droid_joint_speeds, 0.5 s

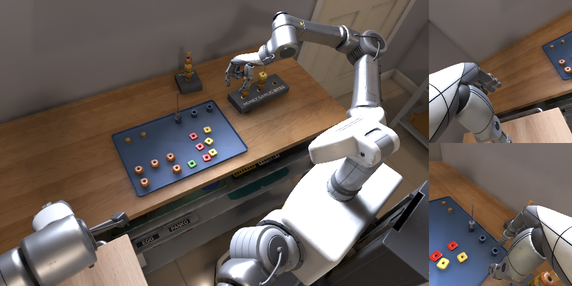R joints 73 78 -48 115 -91 66 -126, 542 -169 196, -6 33 -94, 99 17 0, 22, tips 14 24 134, 16 78 136, 7 47 80, -10 44 71. L joints 124 128 -86 108 -75 90 -172, 360 504 324, 0 0 -100, -100 0 0, 104, tips 9 10 133, 25 -112 135, 6 -113 135, -11 -113 131. Torso joints 554. Camera 33 485 967, 39 -45 -80, -69 -72 6

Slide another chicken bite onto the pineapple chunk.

[0.14, -0.56, -0.21, 0.06, -0.38, 0.01, 0.34, 0.79, 0.000, 0.000, 0.000, 0.000, 0.000, 0.000, 0.000, 0.000, 0.000, 0.000, 0.000, 0.000, 0.00, 0.00, 0.00, 0.00, 0.00, 0.00, 0.00, 0.00, 0.000, 0.000, 0.000, 0.000, 0.000, 0.000, 0.000, 0.000, 0.000, 0.000, 0.000, 0.000, 0.002]
